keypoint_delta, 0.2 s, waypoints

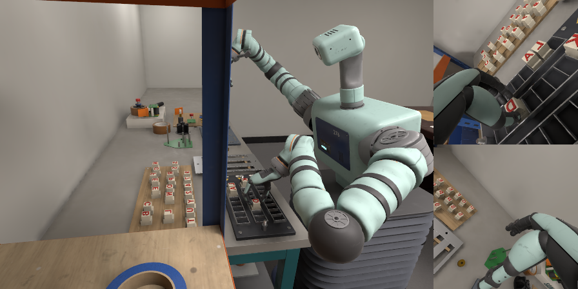R 15 146 1042, 0 100 0, -99 0 -15, 81, tips 13 -10 103, 18 89 104, 3 90 105. L 128 430 624, -6 100 -1, 99 6 13, 22, tips 12 -22 104, 18 -57 105, 3 -57 105. Base. Camera 470, 1 37 93, 100 -2 0

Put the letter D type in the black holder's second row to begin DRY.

R500500500501500500501501500 L501485501510500501489498498t500505500i500495500m500495500
